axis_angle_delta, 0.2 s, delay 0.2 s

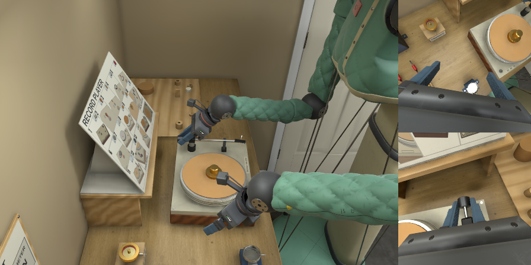R 703 73 947, 68 1 -73, 2 -100 0, 27. L 565 514 1050, 37 -33 -87, -67 -75 0, 110. Base. Camera 640 1101 1790, 0 -79 -62, -100 -3 4

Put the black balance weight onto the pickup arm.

right position: -1.0 0.0 0.0; rotation: 0.24 0.75 -0.62 0.5; gripper: 0.0
left position: 0.0 0.0 0.0
base: 0.0 0.0 0.0
